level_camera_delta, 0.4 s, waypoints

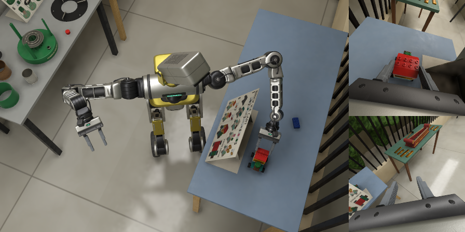R -398 1425 517, 35 57 -74, -90 0 -43, 50. L 404 1784 605, -27 67 -69, -93 0 37, 62. Base. Camera 1914, -4 91 42, 100 4 0

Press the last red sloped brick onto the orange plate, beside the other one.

R499500501 L499518502503500500490 B500500500
